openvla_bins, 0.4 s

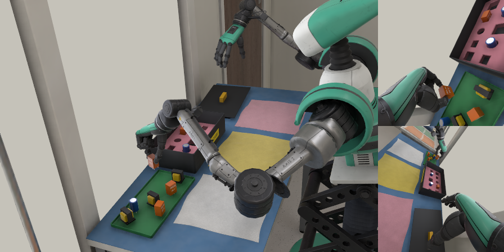R 179 -264 1720, 8 87 49, -74 38 -56, 96, tips 15 -12 123, 21 106 124, 4 106 125, -13 107 122, -28 104 102. L -115 97 1336, -12 94 33, 67 32 -67, 13, tips 15 -26 124, 16 -64 125, 7 -45 63, -10 -43 56, -22 -42 51. Base. Camera 849, -8 -87 -49

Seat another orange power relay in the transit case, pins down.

128 128 128 128 128 128 255 128 128 128 128 128 128 128 128 128 128 128 128 128 128 128 136 97 150 133 173 155 0 128 128 128 128 128 128 128 128 128 128 128 128 128 128 128 128 128 128
